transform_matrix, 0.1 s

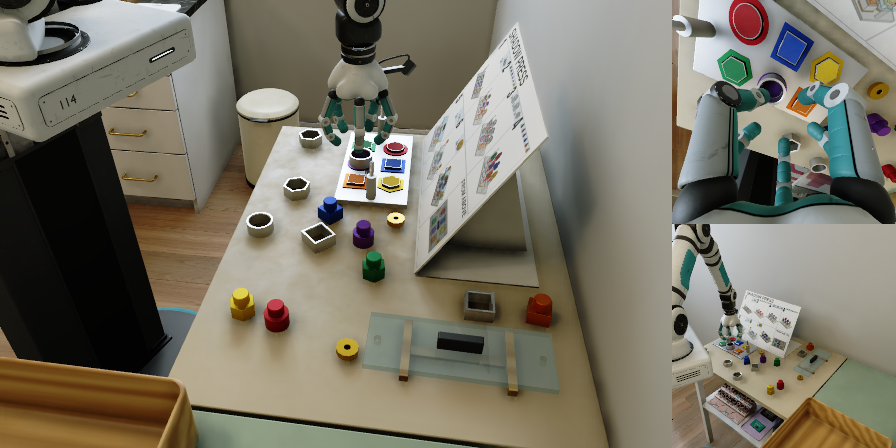R 396 358 874, 0 0 -100, -8 -100 0, 64, tips 0 -40 147, 38 -12 147, 23 32 147, -23 33 147, -38 -12 146. Base. Camera 834 -488 1418, -39 68 -62, 87 49 -1
matrix: 0.996 -0.084 -0.002 0.396 -0.084 -0.996 0.000 0.358 -0.002 0.000 -1.000 0.874; gripper: 0.064; thumb: 0.000 -0.040 0.147; index: 0.038 -0.012 0.147; middle: 0.023 0.032 0.147; ring: -0.023 0.033 0.147; little: -0.038 -0.012 0.146
base: 0.000 0.000 0.000

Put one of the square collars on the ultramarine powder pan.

matrix: 0.998 0.064 -0.003 0.403 0.064 -0.998 -0.001 0.321 -0.003 0.001 -1.000 0.887; middle: 0.024 0.032 0.147; little: -0.037 -0.012 0.146
